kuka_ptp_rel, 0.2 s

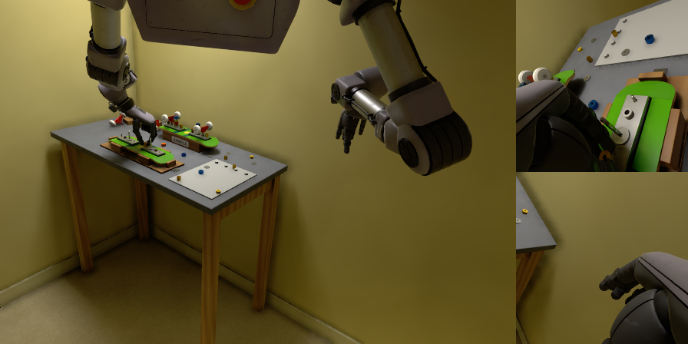R joints -36 30 139 9 -65 24, 306 -329 1006, 0 0 -100, 100 0 0, 96, tips 15 -12 123, 26 105 124, 5 106 125, -16 106 122, -40 102 103. L joints 33 20 43 55 -79 -95, 523 366 847, 0 0 -100, -30 95 0, 5, tips 15 -36 125, 21 -58 125, 5 -55 126, -12 -42 56, -28 -40 52. Torso joints 764. Base. Camera -693 -130 1348, 90 4 -43, 9 -99 8

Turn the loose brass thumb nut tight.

L: PTP_REL {A1 -0.14, A2 0.03, A3 0.36, A4 0.02, A5 -0.13, A6 0.20}
L: GRIP(0.0)
